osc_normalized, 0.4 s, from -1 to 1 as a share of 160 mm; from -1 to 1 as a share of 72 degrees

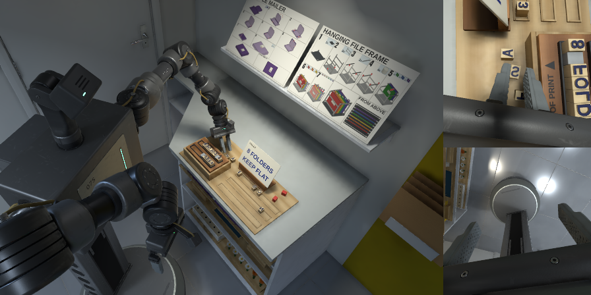R 371 -110 434, 0 0 -100, 0 -100 0, 110. L 309 593 69, 40 -42 -81, -72 -69 0, 20. Camera 597 -426 1223, -20 65 -73, 94 33 3

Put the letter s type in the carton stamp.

[0.000, 0.000, 0.000, 0.000, 0.000, 0.000, -1.00, 0.001, -0.004, -0.028, -0.005, -0.005, 0.004, 0.64]
